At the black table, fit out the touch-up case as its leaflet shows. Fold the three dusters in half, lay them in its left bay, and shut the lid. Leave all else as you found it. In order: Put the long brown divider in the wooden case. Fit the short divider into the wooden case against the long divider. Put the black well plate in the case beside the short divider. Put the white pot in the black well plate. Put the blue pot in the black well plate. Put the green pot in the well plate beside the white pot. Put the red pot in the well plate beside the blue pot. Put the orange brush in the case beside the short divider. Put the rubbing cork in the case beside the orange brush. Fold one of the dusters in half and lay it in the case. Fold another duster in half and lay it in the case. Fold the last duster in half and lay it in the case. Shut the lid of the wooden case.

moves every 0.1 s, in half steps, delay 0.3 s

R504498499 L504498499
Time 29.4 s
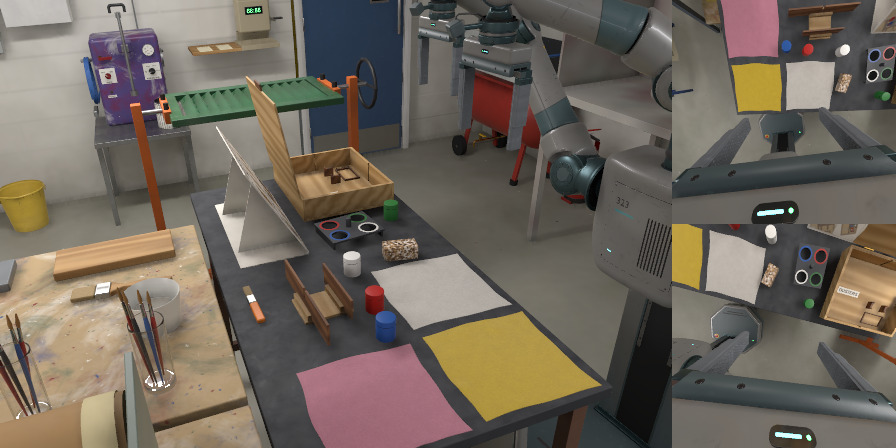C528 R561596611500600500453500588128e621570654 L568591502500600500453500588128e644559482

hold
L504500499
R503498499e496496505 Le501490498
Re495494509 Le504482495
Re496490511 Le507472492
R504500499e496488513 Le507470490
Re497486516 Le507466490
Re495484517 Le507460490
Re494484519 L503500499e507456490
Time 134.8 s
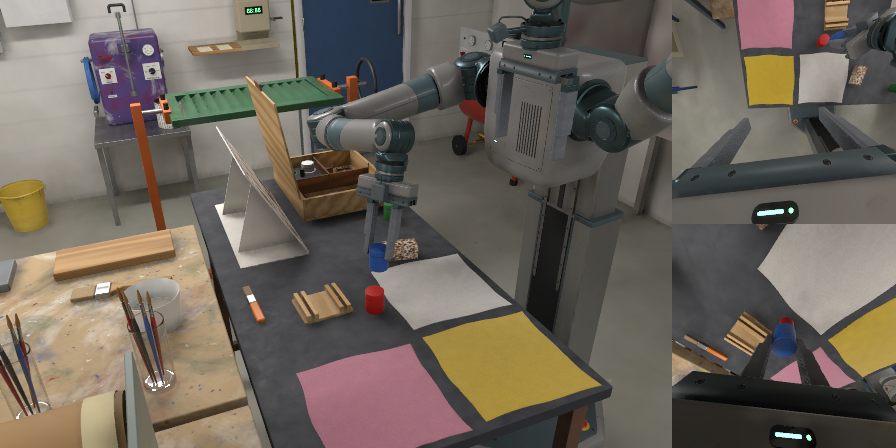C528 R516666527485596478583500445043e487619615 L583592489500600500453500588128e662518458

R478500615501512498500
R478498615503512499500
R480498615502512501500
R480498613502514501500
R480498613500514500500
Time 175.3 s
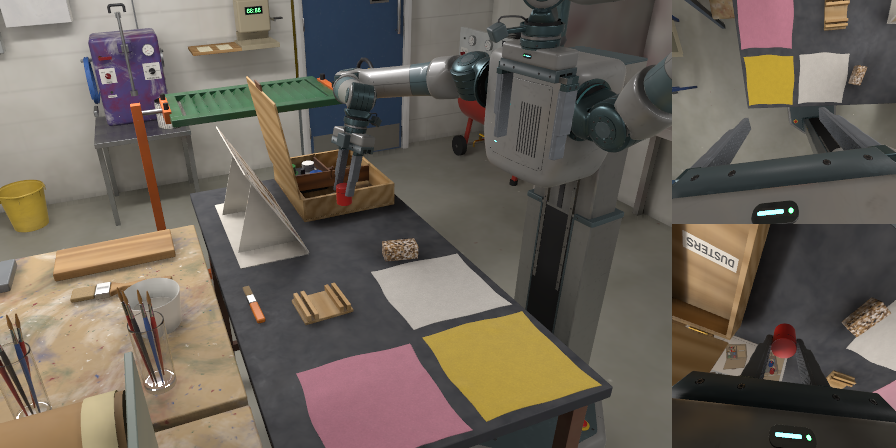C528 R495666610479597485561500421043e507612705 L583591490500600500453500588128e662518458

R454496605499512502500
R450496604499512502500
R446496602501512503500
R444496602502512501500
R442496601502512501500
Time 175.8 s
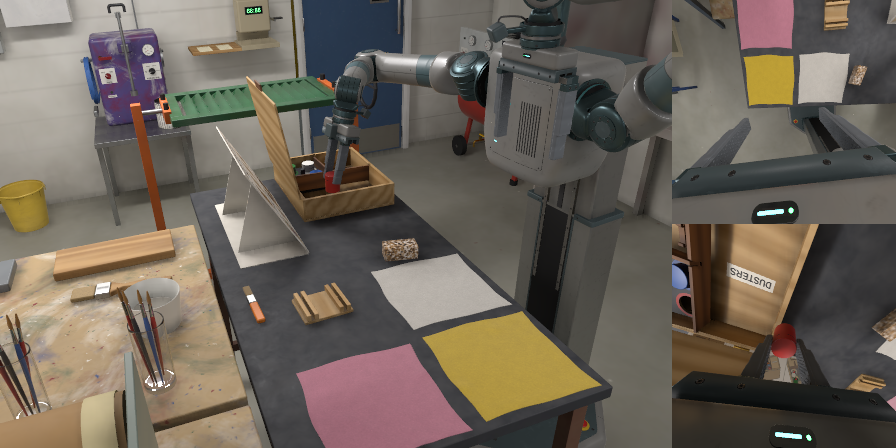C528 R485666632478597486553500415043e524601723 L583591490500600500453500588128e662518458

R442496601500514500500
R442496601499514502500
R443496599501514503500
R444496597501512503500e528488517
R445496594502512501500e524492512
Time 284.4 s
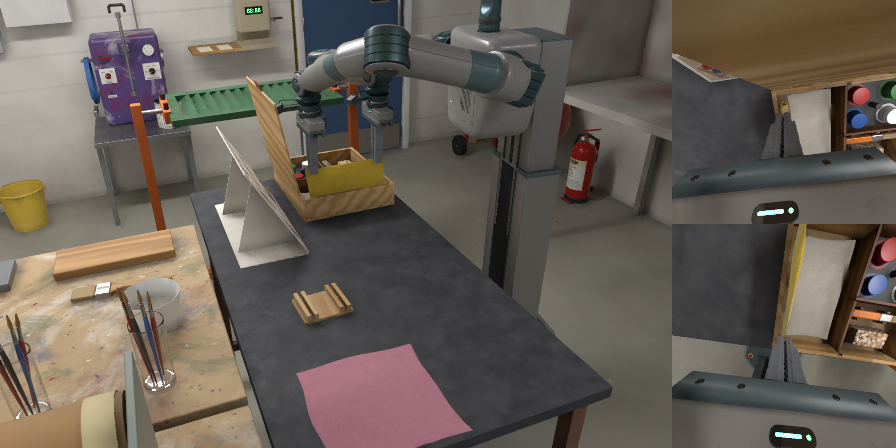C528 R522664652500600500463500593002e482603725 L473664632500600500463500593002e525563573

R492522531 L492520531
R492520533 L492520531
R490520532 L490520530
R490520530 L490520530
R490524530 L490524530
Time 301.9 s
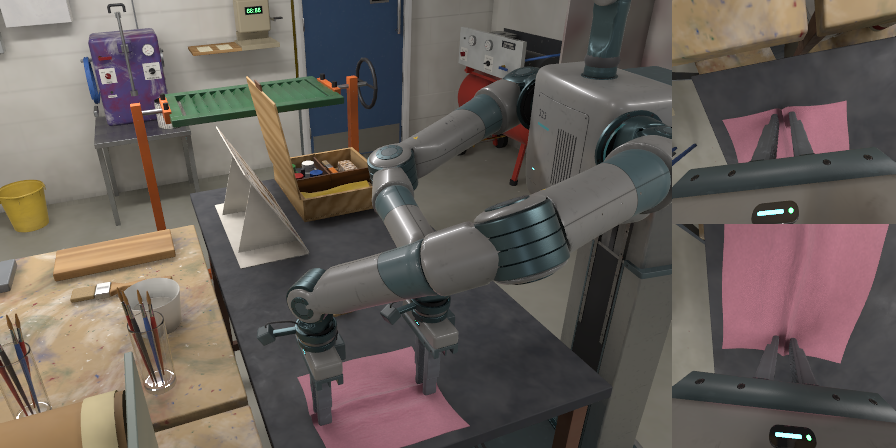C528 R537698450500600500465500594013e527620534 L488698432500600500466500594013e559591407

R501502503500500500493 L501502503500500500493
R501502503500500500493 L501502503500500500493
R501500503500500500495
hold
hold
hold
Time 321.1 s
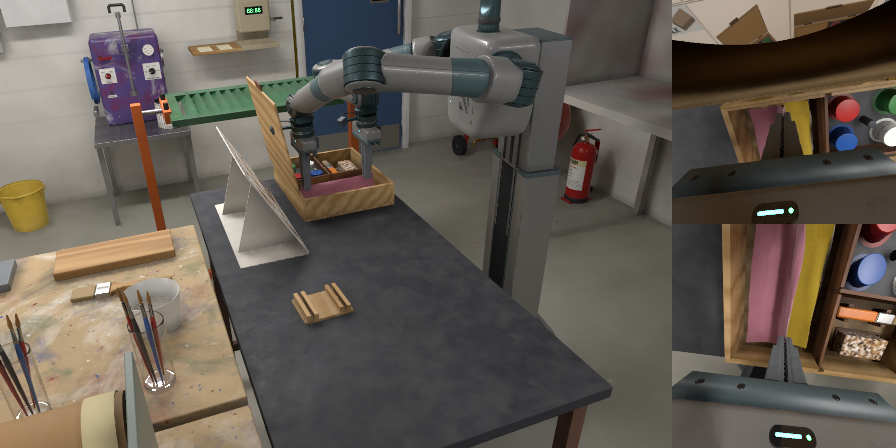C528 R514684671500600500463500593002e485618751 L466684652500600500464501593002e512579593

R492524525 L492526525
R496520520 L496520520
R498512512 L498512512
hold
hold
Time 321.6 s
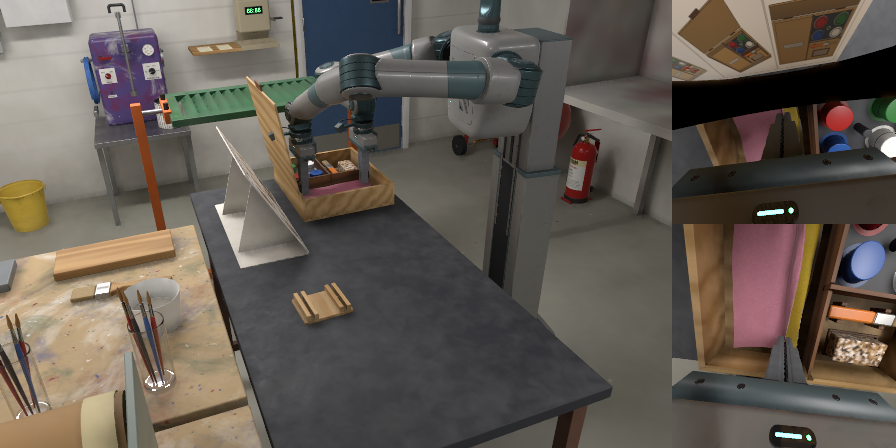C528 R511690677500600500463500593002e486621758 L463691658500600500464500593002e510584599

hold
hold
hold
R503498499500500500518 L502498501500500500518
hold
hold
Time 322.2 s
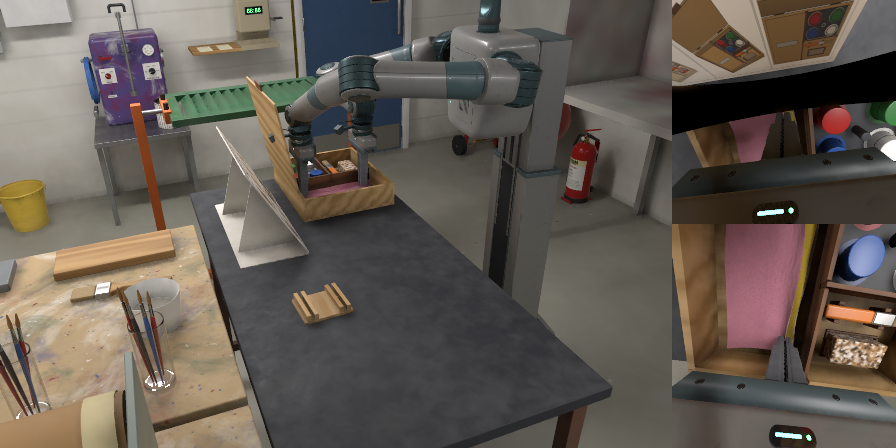C528 R511692678500600500463500593002e487621759 L463692659499600500464500593002e510584600

L503498499
hold
hold
hold
hold
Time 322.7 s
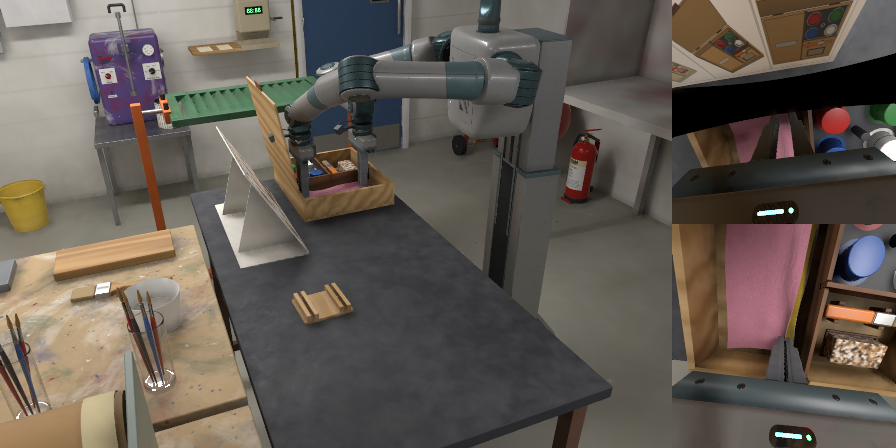C528 R511692678500600500463500593020e487621759 L463692659500600500464500593020e510584600

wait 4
R502490501 L503488499
R502480501 L503478499
R502466501 L502466501
R502458501 L502460501
R500454500 L503456499
R499452502 L504452495500498500504
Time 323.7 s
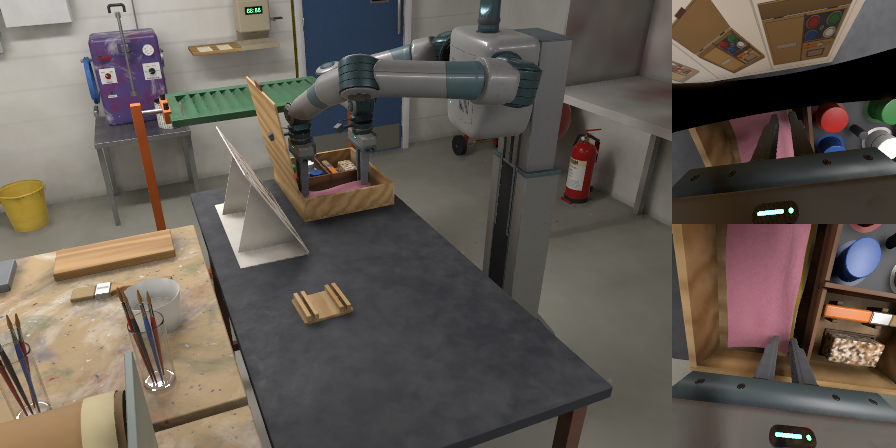C528 R511688678500600500463500593020e486620759 L463688659499600500464500593020e510583599

R498442499501502498500 L509448484
R494430500499506497504 L515442471500500500505
R488414498497510495500 L525432455
R481402500496516492504e498438520 L530428445501500498507
R475402500494522487500e502438528 L534438440
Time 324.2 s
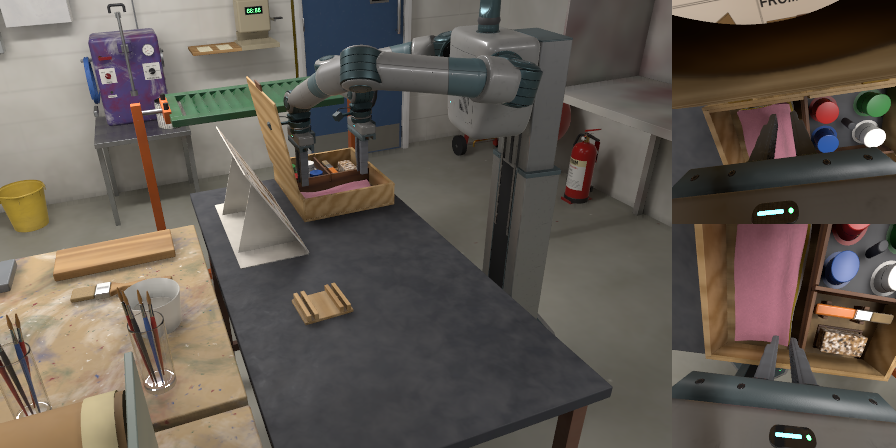C528 R510678679501600500465501594022e485613759 L464679657499600500463500593030e512576596

R466408502493530483500e506450540 L534454440501500498507e528462444
R460416502490534480500 L533468441
R455418504490538480503 L532476441500500500507
R451420503490538480500 L534482440
R451422503490538480500 L535482438498500499507
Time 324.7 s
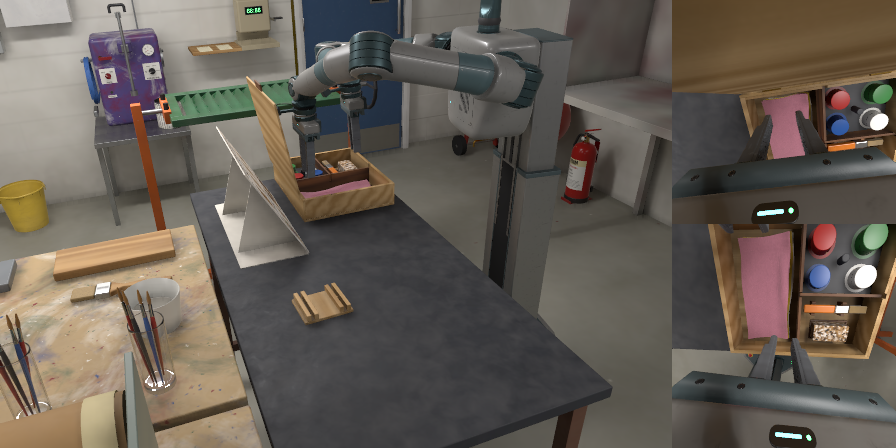C528 R504658679510599494482508598026e486601766 L470667645500600500463499593044e519566583

R449422501490538480500 L535482436
R449422503490538480503 L537484436500500500507
R449420503488538477500 L537484438
R449422503488540477500 L537484438500500500507e535488448
R449422501490540480500 L537484438e536486453
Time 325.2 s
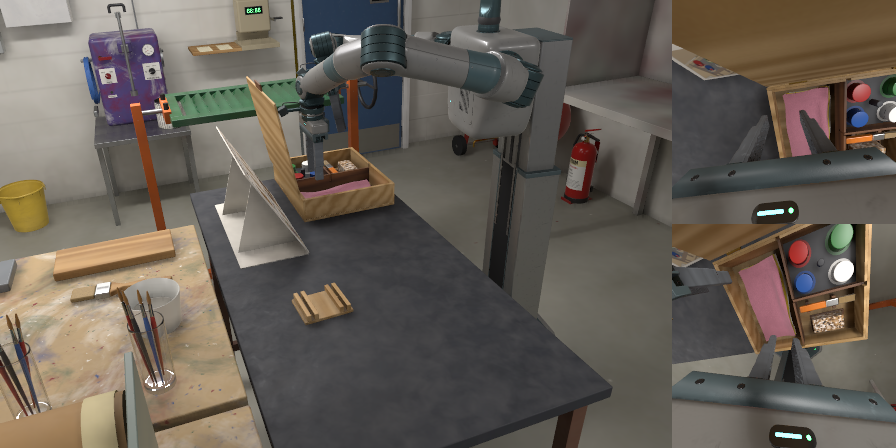C528 R492640680523595480515517598032e488596774 L478664631499600500463500593065e526562571

R448424500490538480500 L535486438499500497507
R448426500490538480500 L534484440
R448428500490538480504 L536486440501500498508
R444426499490540480500e504476506 L533486443
R439422499490540480505 L534486448500500500509e536498459
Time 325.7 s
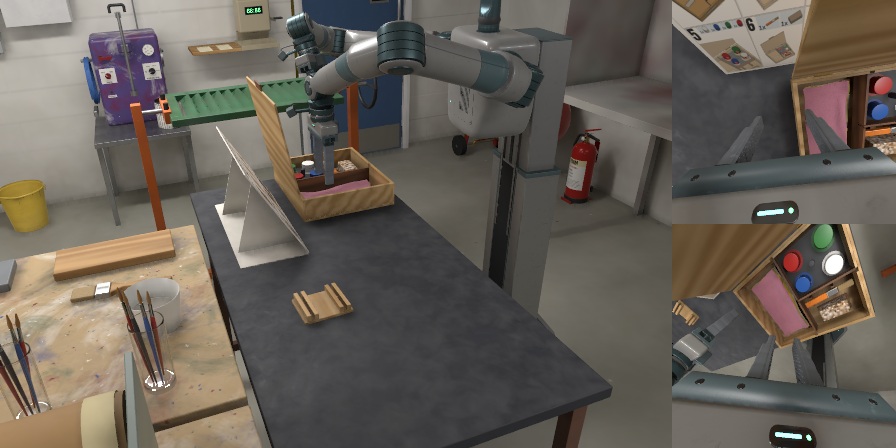C528 R480624680530589465545519587032e490592778 L485661618500600500463500593087e535559559

R435420500488540479500 L530488451e534494465
R431420499488538479500 L531486455498500499508
R431426499488538479500 L529490455
R429426498490538480500 L529490457500500500509
R430428496490540480503 L529490457
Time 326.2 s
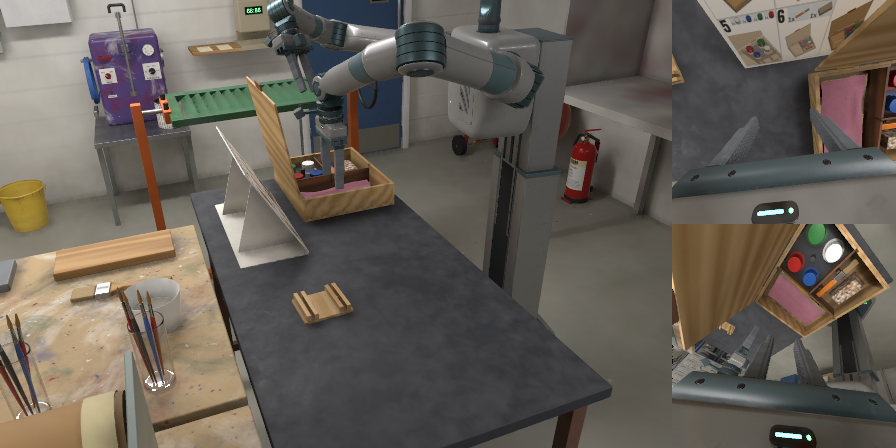C528 R466608680531580449570516569037e490586779 L491658607500600500463500593104e544558549

R430430496489540482500 L529488457500500500507
R431440493489538482500 L527488460
R430450488489536482500 L526490464498500499504
R427470479489534482500 L524490470
R425484472491534482500 L521492475500500500503
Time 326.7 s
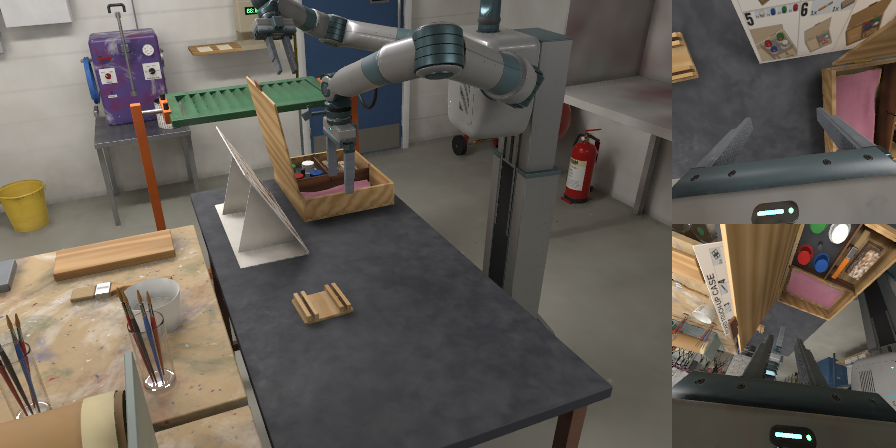C528 R450593679526572435589508545040e490581775 L497656598499600500463500593124e552558541

R427498464492532485500 L517492478
R434508462494528487500 L516492484
R449510469494520492500 L512492489
R466508481496514494500 L508494494
R482502490497508497500
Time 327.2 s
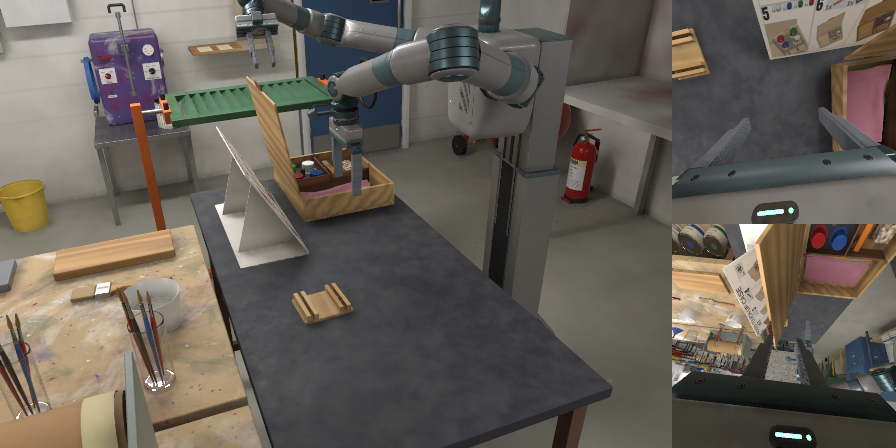C528 R436591673520565427597499525040e487581768 L500655593499600500463500593127e558558537

hold
hold
hold
hold
hold
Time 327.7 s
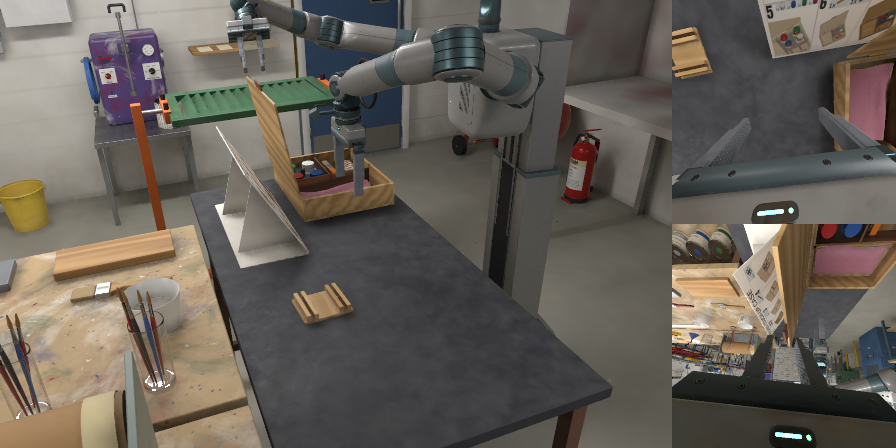C528 R431592670517563424598497519040e486582765 L501654592500600500463500593127e559558536

R506504496
R506508489500500500497
R509518480
R509526471
R510530468
R508530467500500500491
R509524473
R507518479499500502493
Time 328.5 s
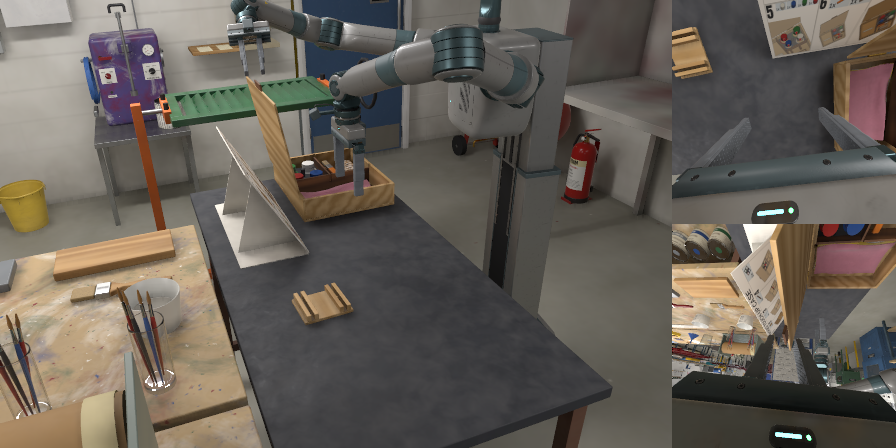C528 R432596667517563424598497519037e485584764 L501654592500600500463500593127e559558536

R507512485
R506508487
hold
hold
hold
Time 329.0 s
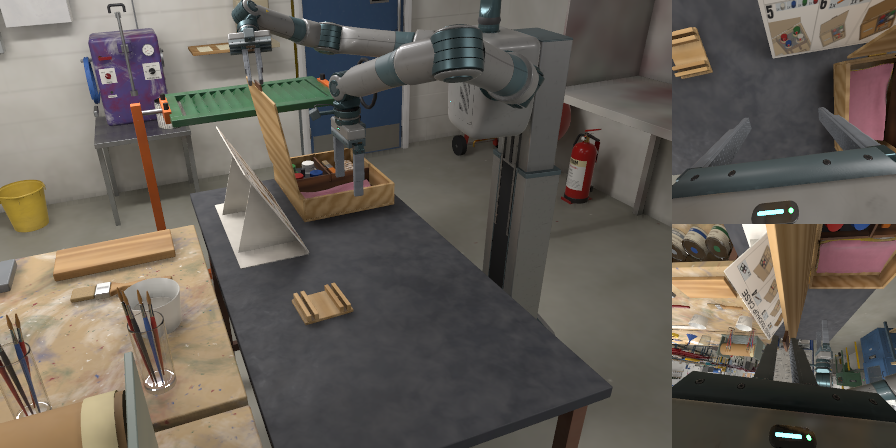C528 R433601661516563424598497519021e485587762 L501654592500600500463500593127e559558536

hold
R511498504499498502500
R521496507499496504500
R536494513498494508500
R548492520499492510500
R560492523498490514500
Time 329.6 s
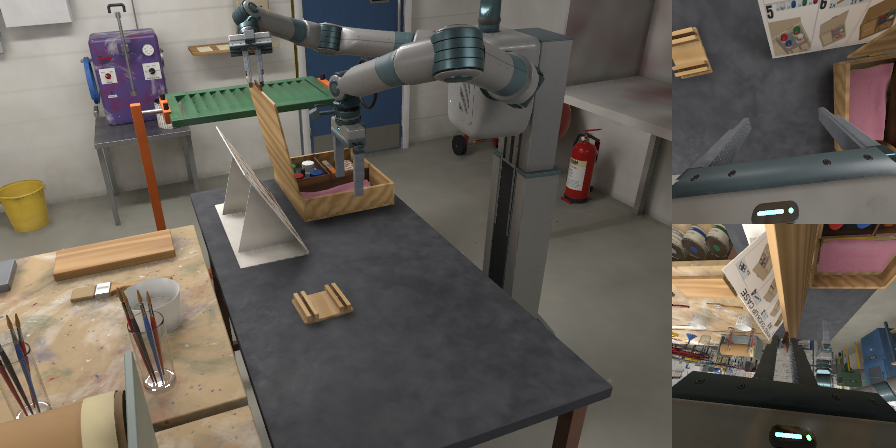C528 R434601661517563424598498520021e485587763 L501654592500600500463500593127e559558536

R565494525498488514500e518506554
R569496526495486515500 Le494510500
R571498527495484515500
R575502528497484516500
R579506529497484516500 L503498499
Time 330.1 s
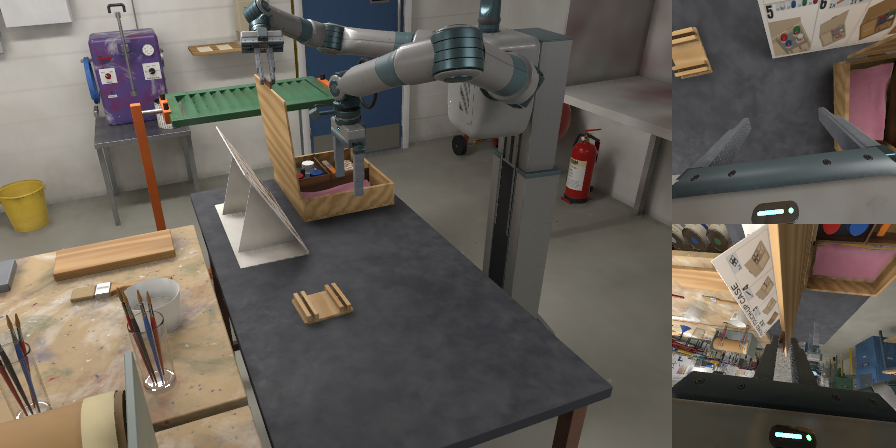C528 R446600665516563424596508527021e489589775 L501654592500600500463500593127e559558536

R583510531496484518500
R584514531496484518500
R586520532496484518500
R584524531496484518504
R584528531495482517500e535522555
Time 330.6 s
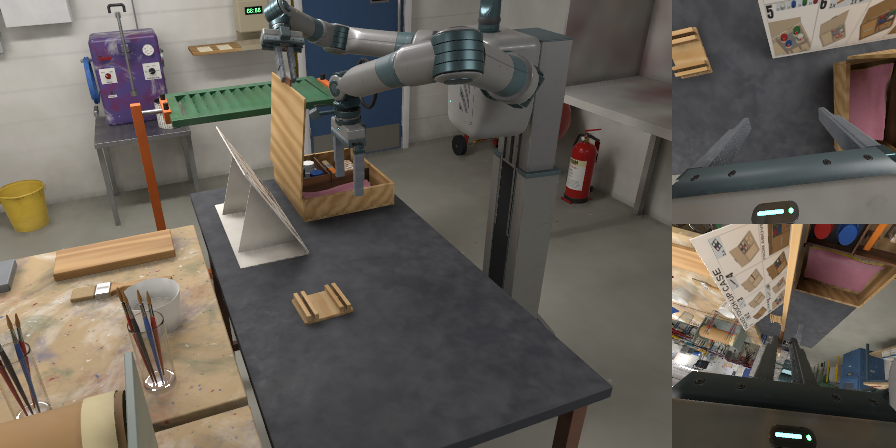C528 R460602671516563424591520536021e494592788 L501654592500600500463500593127e559559536

R583532531495482517500
R581538530496482518500
R579540529496482520500
R577544527496482520500
R576548526496482520504
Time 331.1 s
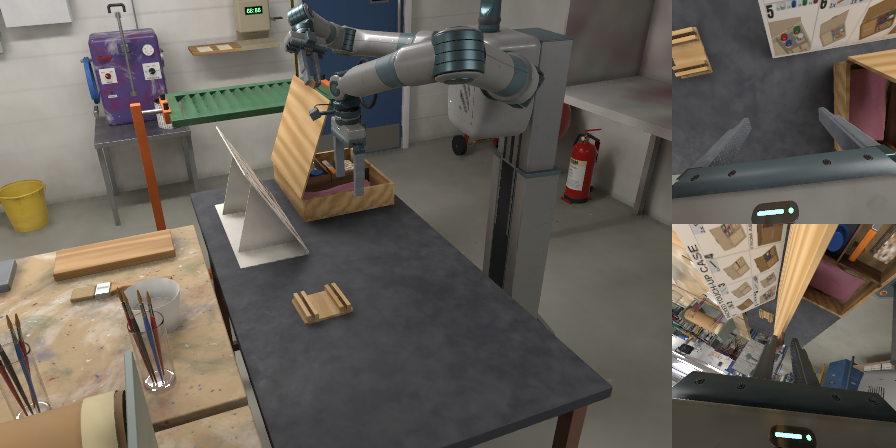C528 R478608677516563424583533545025e502597801 L501654592500600500463500593127e559559536

R572552525496482520500
R570556524496482520500
R566560523496482520500
R564562523495482522500
R562564522495480522500e543520537
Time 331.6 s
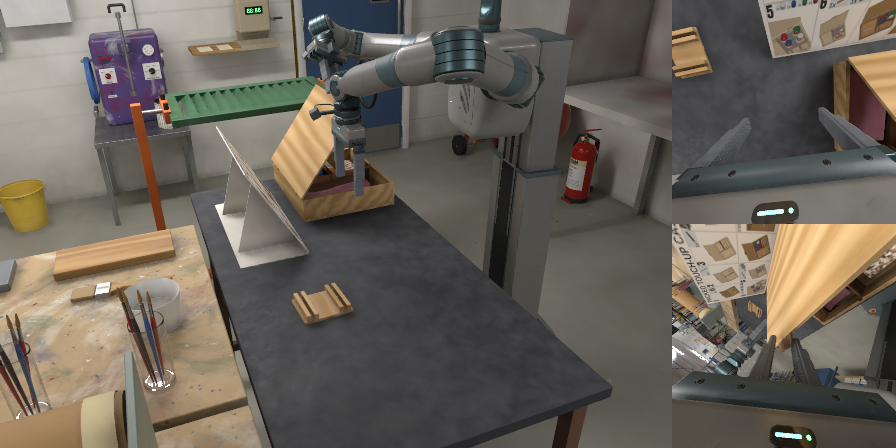C528 R493618683516563424570547554029e511603811 L501654592500600500463500593127e559559536

R558566521495480522504
R555570518495480522500
R553574517496480524500
R548572515496480524500
R542568513495482522500
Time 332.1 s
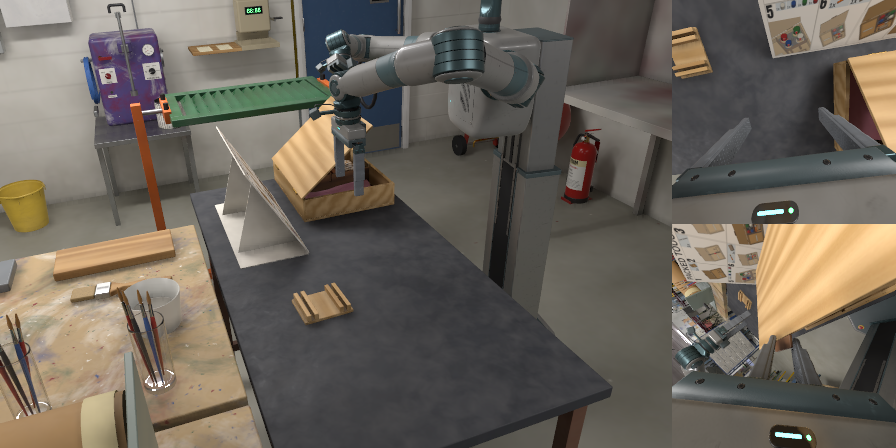C528 R507634688517563424552560561033e521608819 L501654592500600500463500593127e559559536

R536564512496482520500
R532560510496484520500
R529556509498484518500
R525554508496486518500
R521550507497486516500
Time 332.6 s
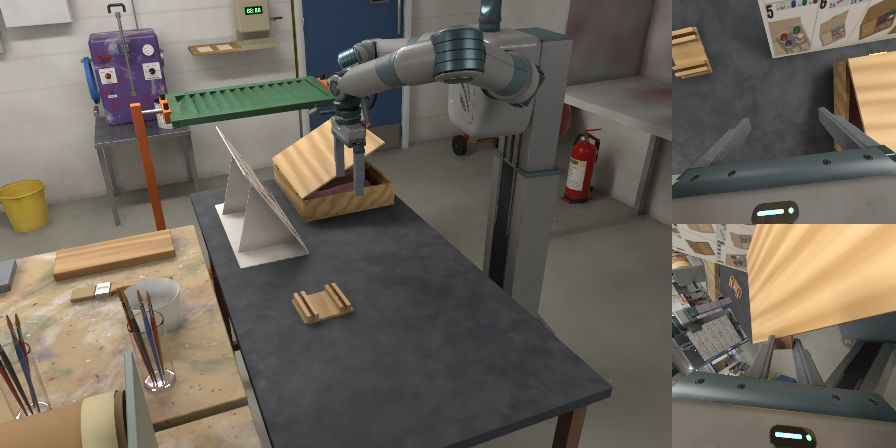C528 R516649691517563424533569564033e528613824 L501654592500600500463500593127e559559536

R519548506497486516500
R515544505497488516500
R513542504498488514503
R511540504498490514500
R511536504498490512500
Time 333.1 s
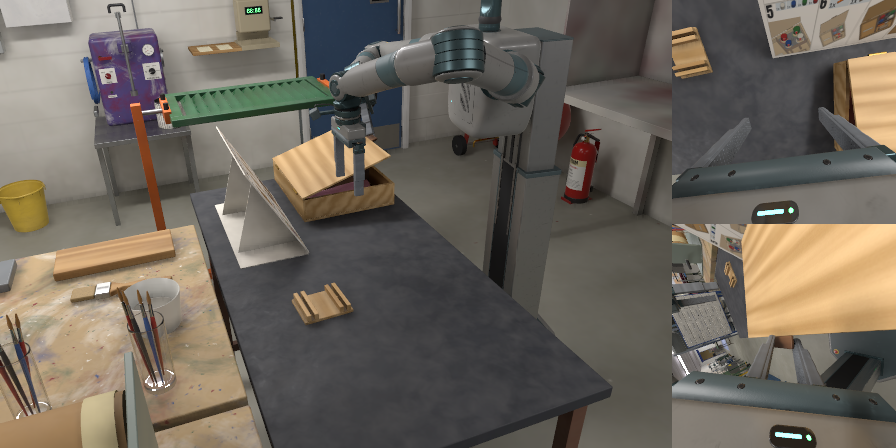C528 R520660693517563424517574565033e532617826 L501654592500600500463500593127e559559536

R508532502498492512500
R508528501499492510500e499508497
R506526500499492508500e496506499
R504522499499492508500
R504520499499494508500
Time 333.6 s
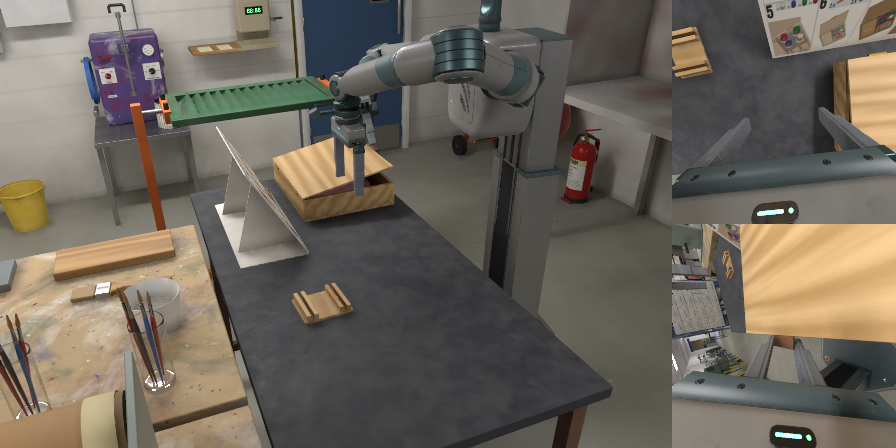C528 R522668694516563424506576564037e534619826 L501654592500600500463500593127e559559536

R504518501499494508500
R504518501498496506500
R504516501498494506500
R504516499498496506500
R504514499500496506500
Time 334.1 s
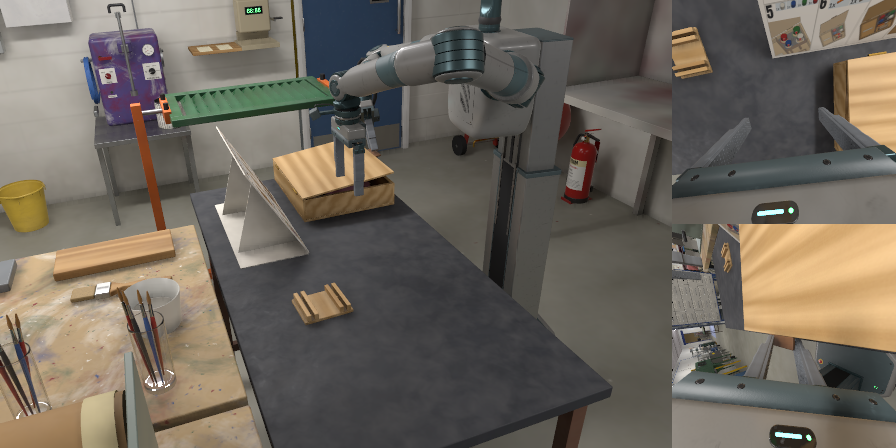C528 R522672694517563424499577564037e534620826 L501654592500600500463500593127e559559536

R503514499500496506500
R503514499498496506500
R503514499498494506500
R504514499
R503514499501496504500
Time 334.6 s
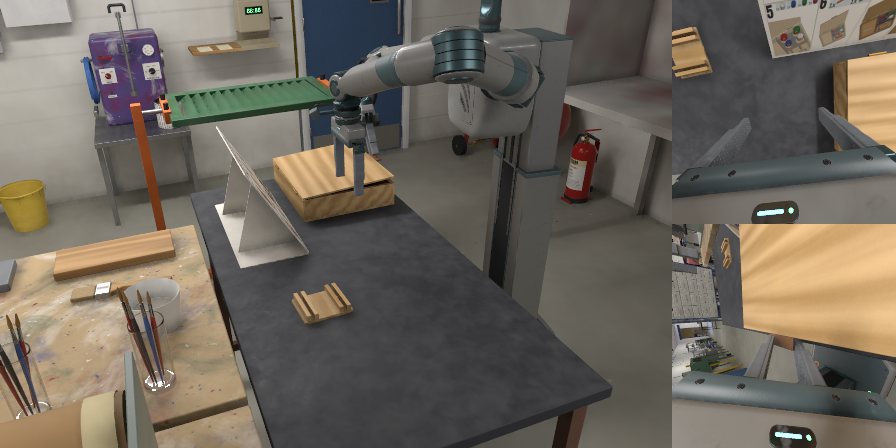C528 R522676694516563424493578563037e535622826 L501654592500600500463500593127e559559536

R502512501500496506500
R502512501
R503510499498496506500
R503506499
hold
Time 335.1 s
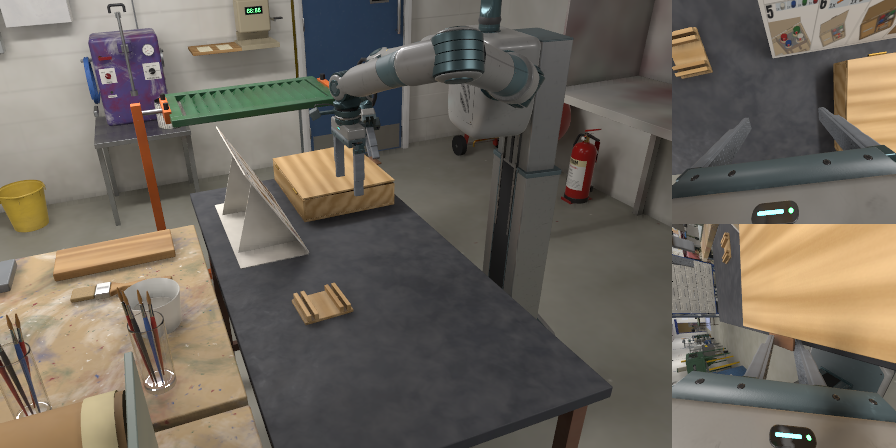C528 R522680694517563424488578562037e535623826 L501654592500600500463500593127e559559536

hold
hold
R502494507500500500503
R500486515500500500512
R496476526
R493468534500500500509
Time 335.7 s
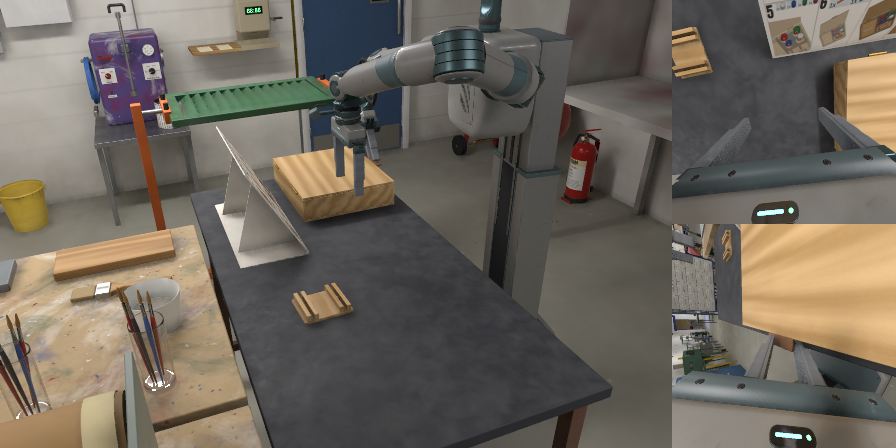C528 R522681694517563424486578561036e535624826 L501654592500600500463500593127e559559536

R492462537
R488456538500500500515
R482444536
R472432535500500500520
R466418535
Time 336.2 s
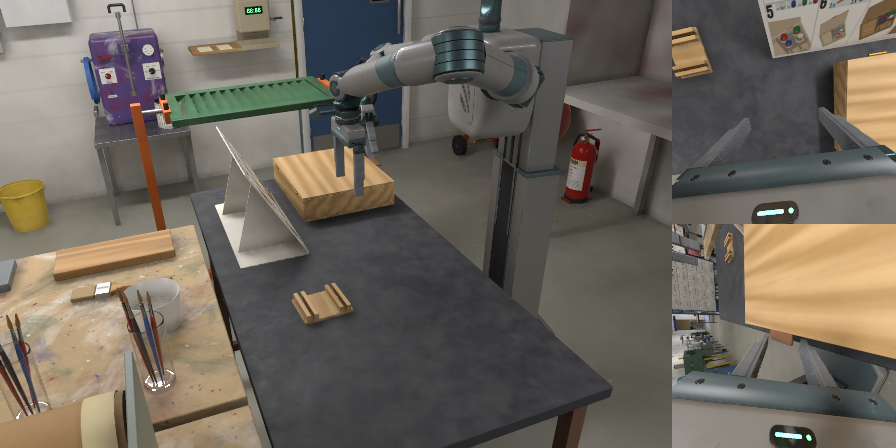C528 R521675700517563424487578561071e540617830 L501654592500600500463500593127e559559536

R459408535500500500518
R457402535
R457402535500500500513
R462410532
R468422528500498500505
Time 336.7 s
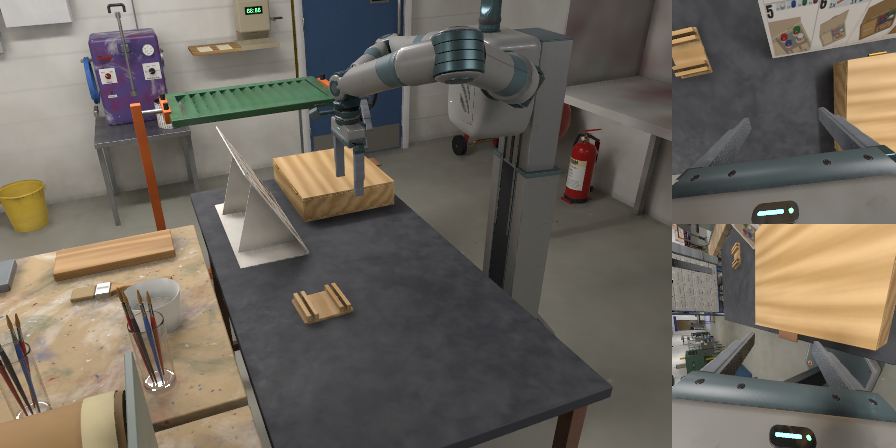C528 R514659708516563424487578562110e544608834 L501654592500600500463500593127e559559536

R479444519
R486462512
R494480504
hold
R503496499
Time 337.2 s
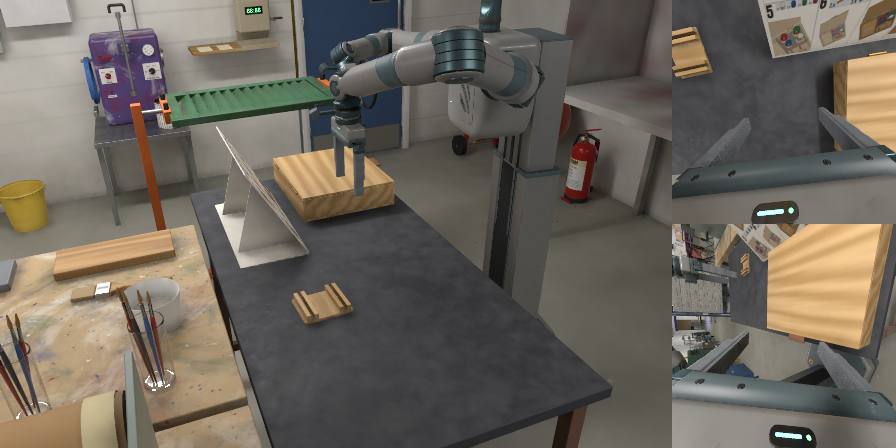C528 R506643714517563424486578562128e545604834 L501654592500600500463500593127e559559536

hold
hold
hold
hold
hold
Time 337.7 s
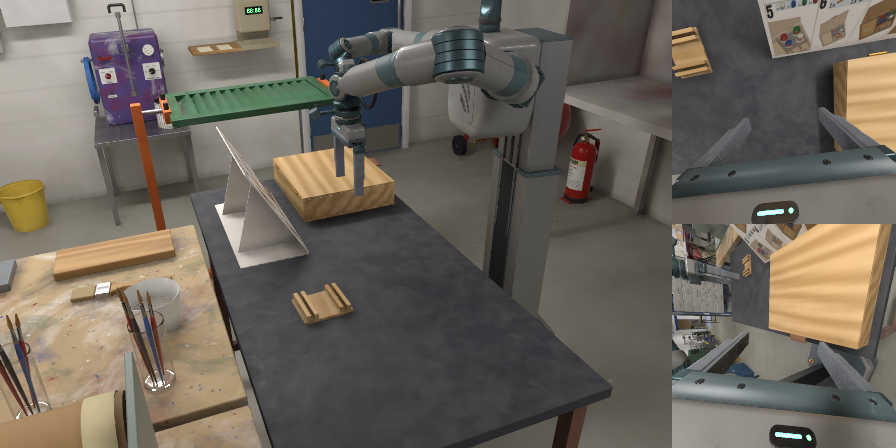C528 R506641715517563424486578562128e545604834 L501654592500600500463500593127e559559536

hold
hold
hold
hold
hold
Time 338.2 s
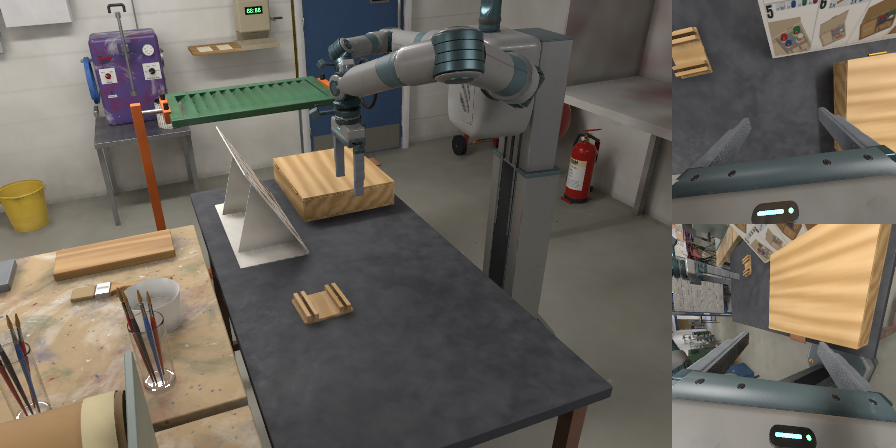C528 R506641715517563424486578562128e545604834 L501654592500600500463500593127e559559536

done
